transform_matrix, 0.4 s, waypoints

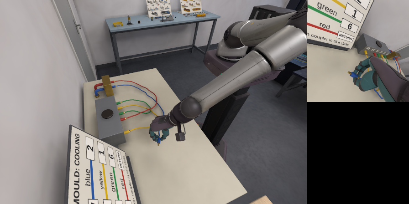R 535 204 80, -3 2 -100, 85 -53 -4, 7, tips 15 37 123, 24 60 125, 6 58 125, -10 43 56, -22 42 51. Base. Camera 673 516 648, -24 -67 -70, -94 35 -1
matrix: 0.529 0.848 -0.033 0.535 0.849 -0.528 0.022 0.204 0.001 -0.040 -0.999 0.080; gripper: 0.007; thumb: 0.015 0.037 0.123; index: 0.024 0.060 0.125; middle: 0.006 0.058 0.125; ring: -0.010 0.043 0.056; little: -0.022 0.042 0.051
base: 0.000 0.000 0.000

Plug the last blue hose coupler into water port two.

matrix: 0.801 0.598 -0.041 0.532 0.599 -0.799 0.045 0.153 -0.006 -0.060 -0.998 0.086; gripper: 0.000; thumb: 0.017 0.055 0.117; index: 0.022 0.049 0.122; middle: 0.006 0.048 0.121
